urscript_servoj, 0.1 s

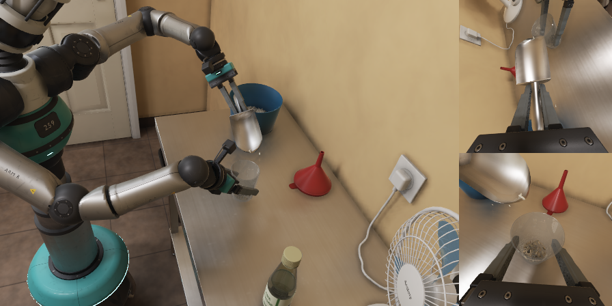R joints 60 -4 -47 61 59 -61 155, 544 197 923, 28 71 -65, 93 -37 0, 70. L joints 50 92 -40 116 84 -57 141, 446 354 1028, 67 -13 -73, -70 -43 -56, 17. Torso joints 201. Camera 769 -449 1634, -29 69 -66, 89 46 8
servoj([1.0412, -0.0760, -0.8198, 1.0611, 1.0365, -1.0718, 2.6967]) # right
rq_move(33) # right
servoj([0.8648, 1.6029, -0.6931, 2.0231, 1.4661, -0.9905, 2.4551]) # left
rq_move(201) # left
set_torso([0.201])

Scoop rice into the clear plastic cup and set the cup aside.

servoj([1.0294, -0.0257, -0.8000, 1.1104, 1.0893, -1.1158, 2.6416]) # right
rq_move(51) # right
servoj([0.9198, 1.7478, -0.7951, 1.9455, 1.6757, -0.9311, 2.3154]) # left
rq_move(250) # left
set_torso([0.198])
